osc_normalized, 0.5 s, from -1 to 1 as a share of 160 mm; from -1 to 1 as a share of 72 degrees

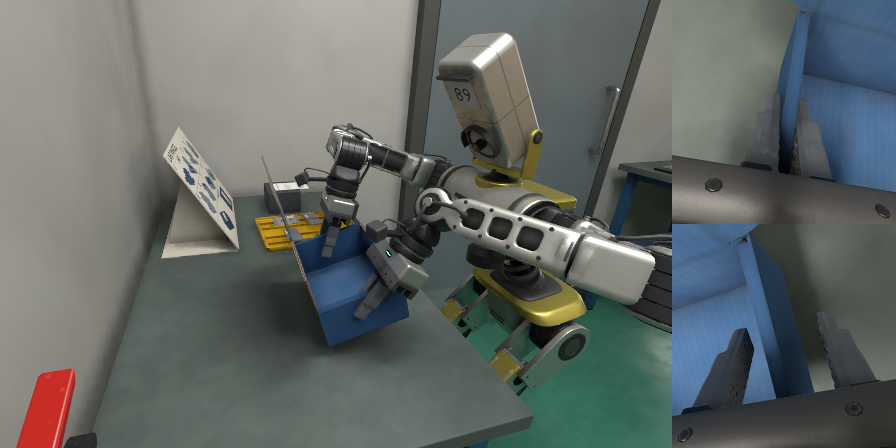R 453 -23 900, 25 2 -97, -12 -99 -5, 50. L 455 204 893, 56 -7 -83, -4 -100 5, 8. Base. Camera 661 690 1269, -29 -87 -39, -95 30 3

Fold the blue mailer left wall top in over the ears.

[0.091, 0.053, -0.189, -0.045, -0.106, 0.074, 0.09, 0.022, 0.048, -0.146, 0.013, -0.184, 0.026, 0.90, 0.000, 0.000, 0.000]
